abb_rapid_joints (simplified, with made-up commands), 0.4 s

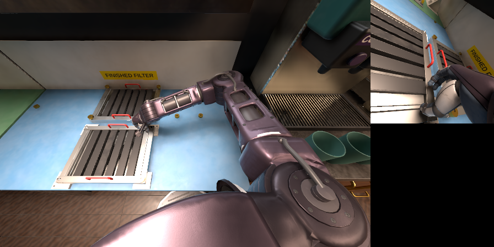R joints 80 22 -105 103 43 -52 62, 485 59 61, 0 0 -100, 80 61 0, 37, tips 12 15 105, 20 64 105, 5 64 105, -8 33 55, -17 33 50. Torso joints 663. Base. Head -20 56. Camera 118 -26 573, 53 -19 -83, -34 -94 0
MoveAbsJ [80.0,22.4,-104.5,103.3,42.8,-52.5,62.2], v10, fine, tool0;
g_MoveTo 36.8;
Set_thumb [12.3,14.7,104.7];
Set_index [20.2,64.2,105.2];
Set_middle [5.3,63.9,105.5];
Set_ring [-8.1,33.4,55.3];
Set_little [-17.5,32.8,49.8];
Set_torso [663.5];
Set_base [0.0,0.0,0.0];
Set_head [-20.0,55.9];

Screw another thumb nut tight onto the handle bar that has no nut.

MoveAbsJ [86.1,35.3,-114.1,98.5,62.1,-30.3,31.3], v300, fine, tool0;
g_MoveTo 37.1;
Set_thumb [12.5,14.4,104.7];
Set_index [20.2,64.6,105.9];
Set_middle [5.3,64.0,105.4];
Set_ring [-8.1,33.5,54.7];
Set_little [-17.3,32.8,49.9];
Set_torso [664.9];
Set_base [0.1,0.1,0.0];
Set_head [-19.9,55.9];
